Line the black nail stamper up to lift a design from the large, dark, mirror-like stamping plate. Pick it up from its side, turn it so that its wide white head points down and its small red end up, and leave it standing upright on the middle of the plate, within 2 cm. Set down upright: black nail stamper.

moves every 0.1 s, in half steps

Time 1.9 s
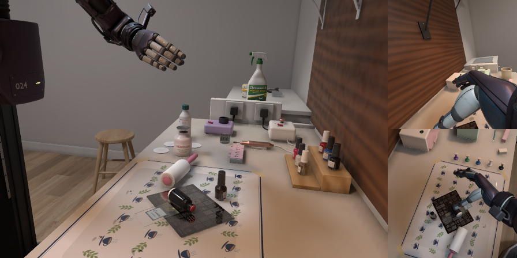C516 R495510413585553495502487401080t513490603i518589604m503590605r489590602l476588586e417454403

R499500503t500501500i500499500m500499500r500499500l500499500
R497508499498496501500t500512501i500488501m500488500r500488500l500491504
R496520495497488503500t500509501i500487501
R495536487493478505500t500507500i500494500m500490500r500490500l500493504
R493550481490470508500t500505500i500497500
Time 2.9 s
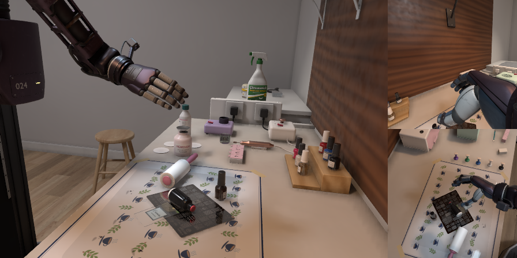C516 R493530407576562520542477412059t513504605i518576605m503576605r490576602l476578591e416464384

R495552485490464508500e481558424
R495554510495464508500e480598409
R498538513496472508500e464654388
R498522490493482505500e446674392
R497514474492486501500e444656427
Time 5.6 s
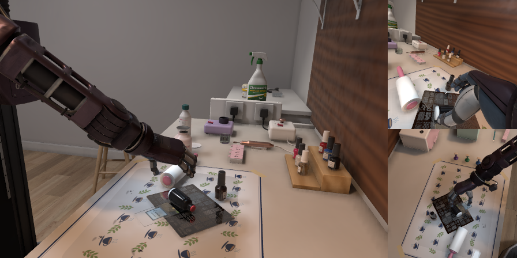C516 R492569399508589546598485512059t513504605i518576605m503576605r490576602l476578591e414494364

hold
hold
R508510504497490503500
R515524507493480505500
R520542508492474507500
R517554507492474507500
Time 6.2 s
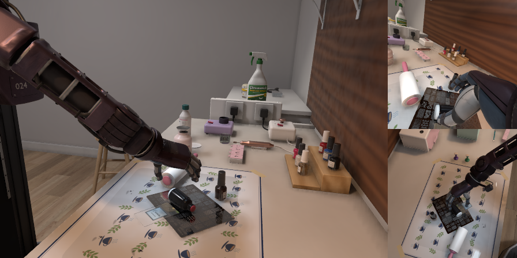C516 R494572400502590544597487521059t513504605i518576605m503576605r490576602l476578591e420497369

R511560502493480505500
R507558502496488501500
R504542501
R503526501
R501512502
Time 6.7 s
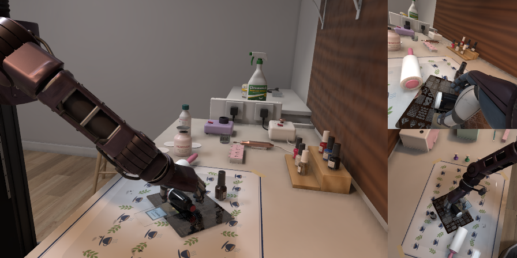C516 R496586400494591540594491534059t513504605i518576605m503576605r490576602l476578591e426508374

hold
hold
hold
R496498501505512496500t500504500i500495500m500495500r500496500l500493501
R496498501511522494500
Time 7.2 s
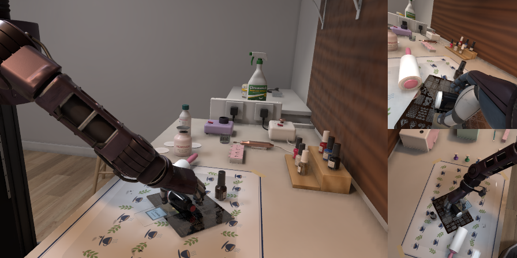C516 R496587400496591541595490531058t513504605i518575605m503574605r490575602l477575591e425509373

R494500500512528491500t500504500i500495500m500495500r500496500l500494500
R494500500514528491500t500504500i500495500m500495500r500495500l500496500
R494500502513528489500t500504500i500495500m500495500l500495500
R496500501513528489500i500495500m500495500r500495500l500495500
R496500501512526491500t500504500i500495500m500495500r500495500l500495500
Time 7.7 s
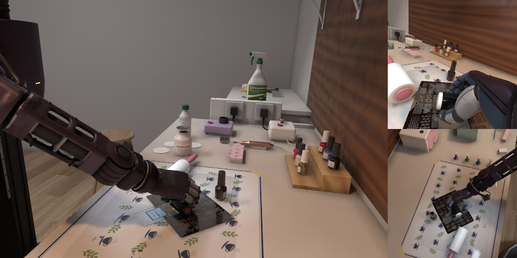C516 R496587400517584551598479502042t513511605i518566605m503565605r490567602l477565592e415516363

R494500502512526491500t500504500i500495500m500495500r500495500l500495500
R495500504510522492500t500504500i500495500m500495500r500495500l500495500
R496498499508518493500t500504500i500495500m500495500r500494500l500495500
R497498499507512495500t500505500i500495500m500495500r500494500l500495500e468548494
R498500501505510496500t500501500i500495500m500494500r500494500l500495500
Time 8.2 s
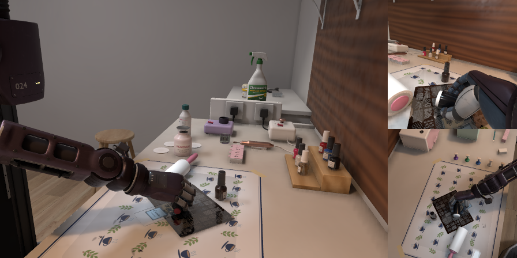C516 R495587400529580553596475486031t513515605i518559605m503559606r490559603l476558592e404530359

R498500501i500495500m500500499r500494500l500495500
R498498501501504497500t500506499i500498499m500499499r500495500l501497500
Rt500513498i500497499m500498499
R499496503t501519496i500495498m500496499r500497499
R499484504498500501500i500493498r500496499
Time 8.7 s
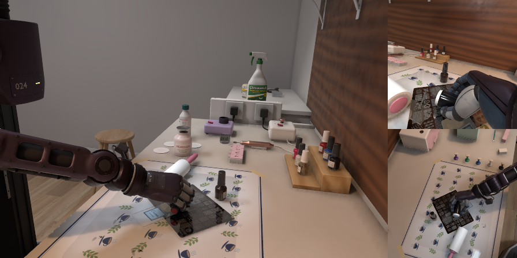C516 R495586400532579553595474482028t514517605i518557605m503557605r489555603l477553592e401534359

R499472504494500500500t500517496i500492498m500494499
R501464504481500500500i499491498
R502462506468498501500t499516496
R503460508462498501500
R503466508462498501500
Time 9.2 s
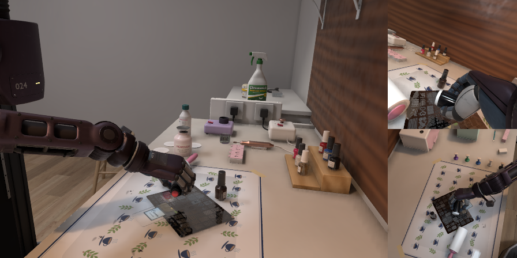C516 R496579400531587537595472488027t514517605i517557605m503557606r489554603l477553592e402530357

R504470505462498501500
R504474505460498502500
R505476507460498502500
R505480509463498503500t498517496m501495498r501496499e527474511
R505484507463498503500
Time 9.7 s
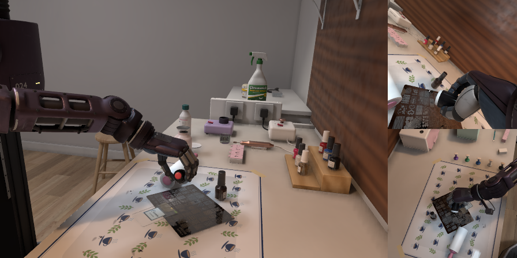C516 R497572400529596503596471501027t514517604i517557605m503557605r489554603l477553592e408524359

R505488507462498501500
R505490507462500501500
R507492508460500502500e534482524
R507496508460498502500e535480526
R506500506460498502500t497517496
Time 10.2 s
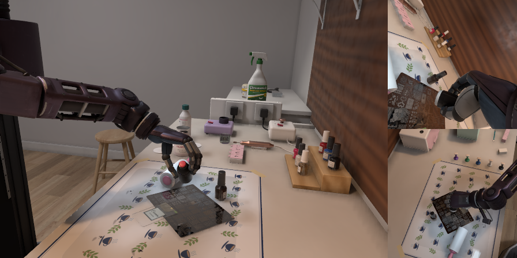C516 R499571400528591471596474512027t514517605i517557605m504557605r489554603l477553592e416519364

R504504505462498501500
R504506505462498501500
R503508508462498501500
R503512509461500504500
R503516508461500504500e539482543
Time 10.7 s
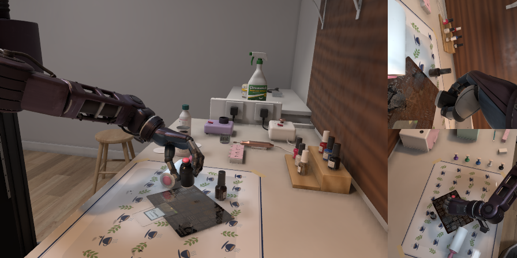C516 R500573401527577442596481520027t513517605i517556605m504557605r489554603l477553592e423519372

R502518506462498501500e543464548
R502518506462498501500e540466552
R499520504462498501500e537482555
R499518504471500502500e527490546
R499512504481500500500e518498532
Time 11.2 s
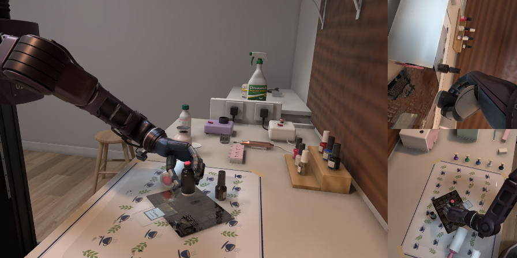C516 R501577400528556422596489526027t513517605i517556605m504557605r489554603l477553592e432513385

R499504503
R499500503496500501500
R498498501
hold
hold
R499506503
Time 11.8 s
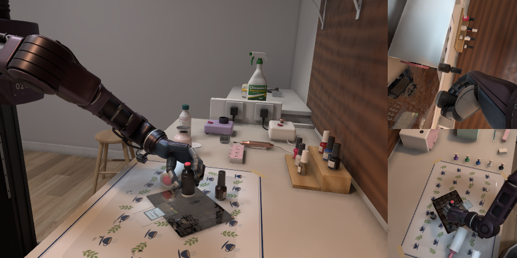C516 R501578400528554421596490527027t513517605i517556605m504557605r489554603l477553592e433513387

R501516502498500501500
R501520502496500501500
R501520502497500503500i501493498r501495498
R498518501497500503500
R498518501
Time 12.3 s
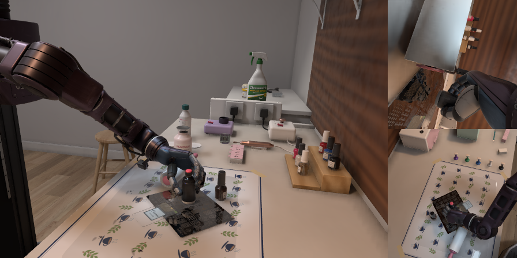C516 R502582400527553420596492527027t513517605i518556605m504557605r490554603l477553592e434517389

R498514501r500496499
R499508503
hold
hold
hold
Rt499508499i500497499m500497499r500498499
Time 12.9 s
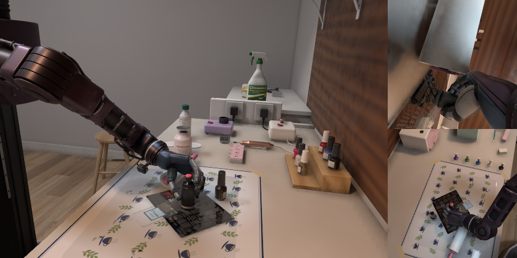C516 R501585400527553419596493527027t513516605i518556605m504557605r489555603l477553592e434518389

Rt501500500i500499500m500499500r500499500
Rt500498500i500502500m500502500r500502500l500502500
Rt500497500i500504500m500505500r500505500l500505500
Rt499492500i500512500m500512500r501512500l500515500
Rt499492500i500512500m500512500r500515499l499517500
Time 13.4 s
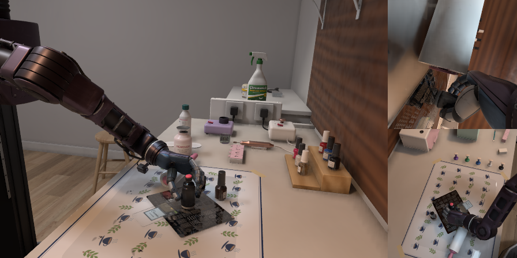C516 R501585400527553419596493527038t513511605i518562605m504563606r489561603l477560592e434518389

Rt500496500l500512500
Ri499504500r500505499
Ri499501500r500501500l500502500
Rt500501500
R496494508
R493484517
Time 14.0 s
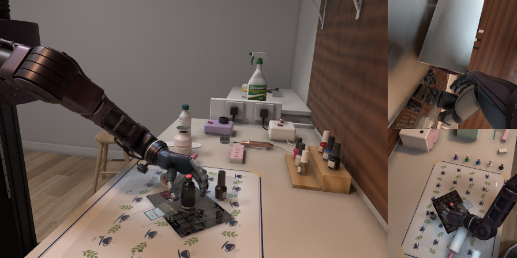C516 R501584400527553419596493527050t513508605i518570605m504571605r489571602l477573592e434518389

R490466531e508472510
R485444546e514442522
R483426553
R485418548498500501500
R488424536e511404547
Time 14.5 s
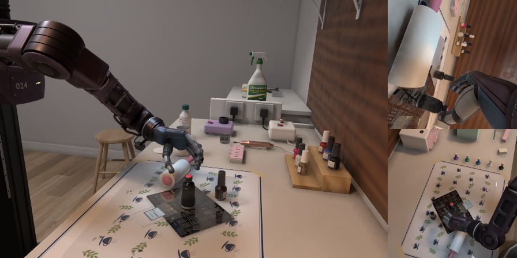C516 R498570411527553419596493527050t513508605i517570605m504571605r489571602l477573592e437504394

R491434527e505414543
R492454520e498444524
R495478508
hold
hold
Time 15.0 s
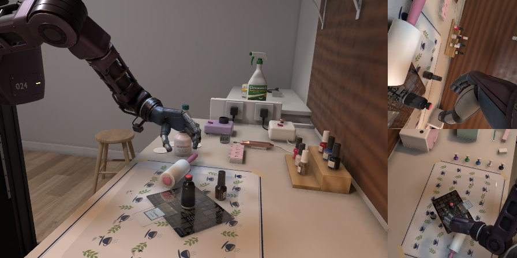C516 R497561414527553419596493527050t513508605i517570605m504571605r489571602l477573592e437492400

hold
hold
hold
hold
hold
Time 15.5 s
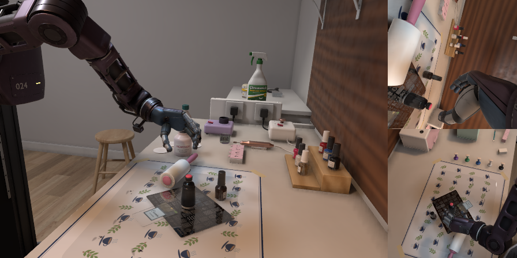C516 R497561414527553419596493527050t513508605i517570605m504571605r489571602l477573592e437492400

hold
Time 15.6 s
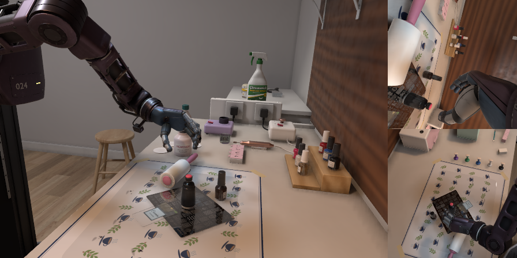C516 R497561414527553419596493527050t513508605i517570605m504571605r489571602l477573592e437492400

hold
hold
R499498503
done
